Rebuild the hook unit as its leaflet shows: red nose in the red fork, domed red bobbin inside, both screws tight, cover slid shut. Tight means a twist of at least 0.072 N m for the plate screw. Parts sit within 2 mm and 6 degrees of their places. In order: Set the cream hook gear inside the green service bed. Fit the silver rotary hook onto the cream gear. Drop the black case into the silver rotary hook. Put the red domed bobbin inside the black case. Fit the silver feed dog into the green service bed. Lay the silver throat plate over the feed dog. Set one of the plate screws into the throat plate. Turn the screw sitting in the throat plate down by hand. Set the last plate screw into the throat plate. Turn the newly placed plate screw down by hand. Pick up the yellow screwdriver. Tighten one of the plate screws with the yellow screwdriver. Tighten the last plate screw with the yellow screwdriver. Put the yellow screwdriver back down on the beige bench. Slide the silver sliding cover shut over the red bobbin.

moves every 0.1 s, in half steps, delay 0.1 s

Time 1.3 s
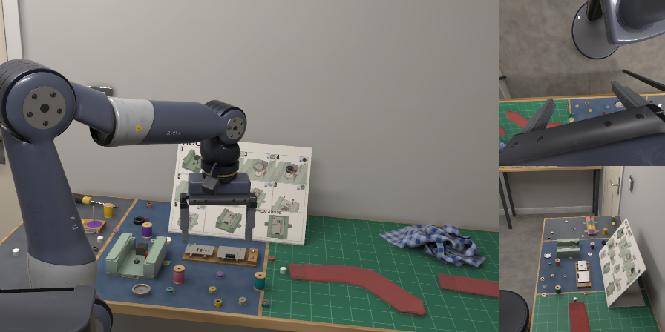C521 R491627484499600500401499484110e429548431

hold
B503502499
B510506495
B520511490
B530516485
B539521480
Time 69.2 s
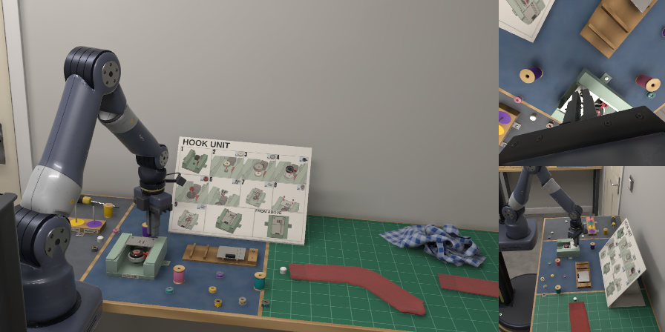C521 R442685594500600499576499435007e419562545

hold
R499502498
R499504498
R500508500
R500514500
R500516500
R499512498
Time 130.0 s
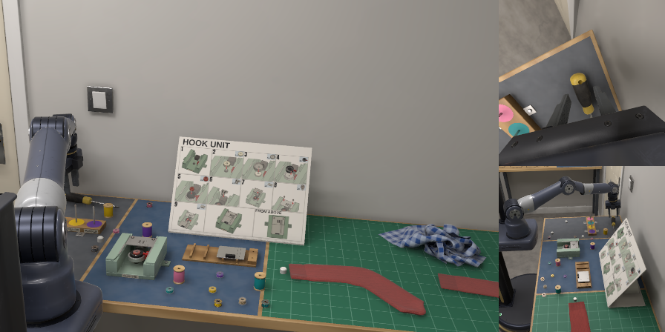C521 R360695674502600510522490597046e379616588

R503538501
R503526501500500500478
R502512499
hold
hold
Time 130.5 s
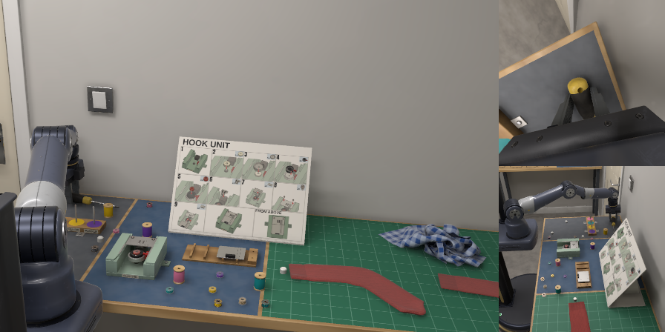C521 R361701674502600509522491597033e379621589

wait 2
R502482495498500501500
R502464490
R504440485496500502500
R505420478492500502500
R509400469489500501500
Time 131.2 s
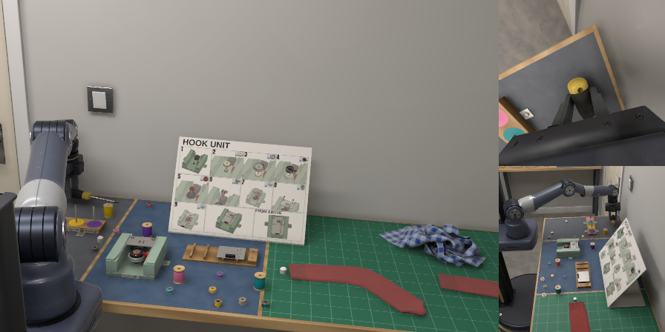C521 R361694673501600507522492597033e379616588

R513394458488500503500
R521416443493498508500
R528444429497496512500
R531462418501496515500
R539470406502496517500
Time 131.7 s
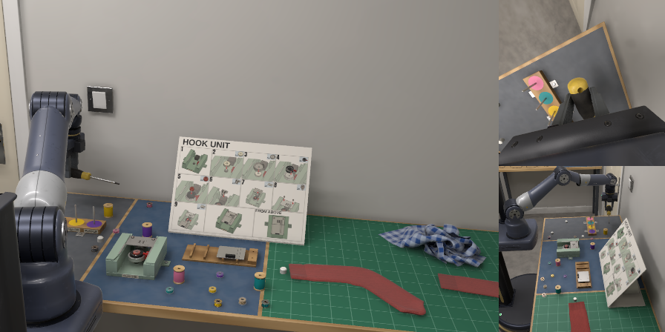C521 R366671658494600501521500598033e386587576

R545474391502496519500
R548476383502496519500
R546478384502496519500
R546478384501494520500
R547476386501494520500
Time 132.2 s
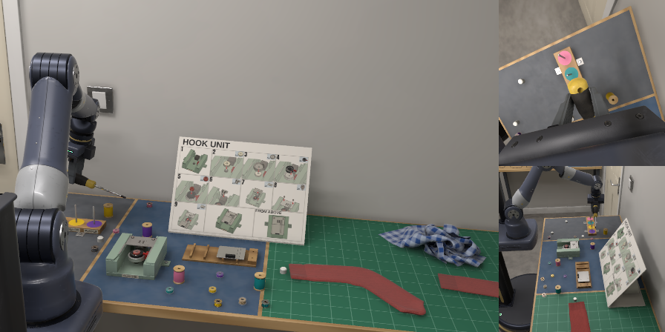C521 R378665629476597504517500599033e397563552

R547476386501496520500
R546478384501496520500
R546478384502494519500
R546476384502494519500
R548476383501494520500
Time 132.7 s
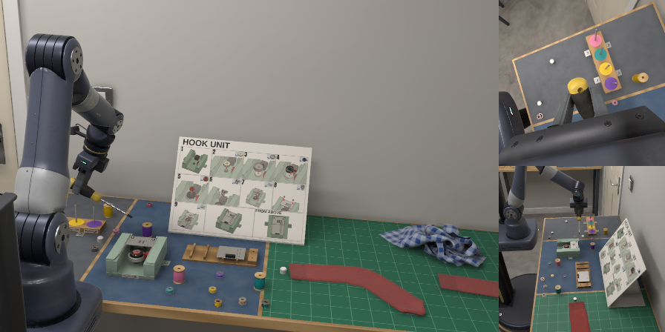C521 R391659599458591505513500599033e404552528

R547478386501494520500
R546484389501494520500
R540500403502496517500
R523536442
R510564480
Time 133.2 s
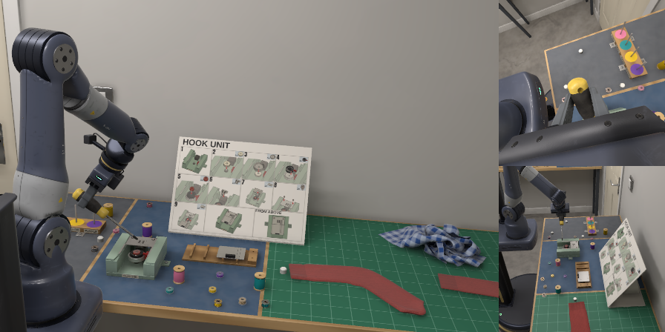C521 R402656571443582507510499600033e406549516

R504570498
R507556501
R519534498499498498500
R531508496499500494500
R540480496498500481500
